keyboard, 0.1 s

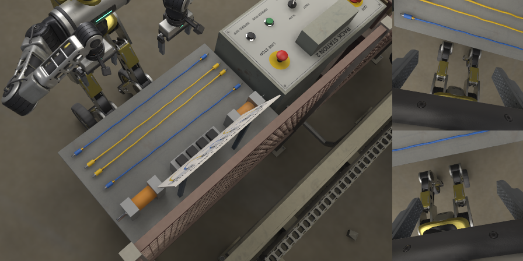R -228 1155 639, 0 100 0, -71 0 -71, 110. L 20 1117 751, 0 100 0, -71 0 -71, 110. Base. Camera 1442, 8 93 35, 100 -8 0

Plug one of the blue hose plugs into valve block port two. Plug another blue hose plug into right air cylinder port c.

B 12 0 -1.7
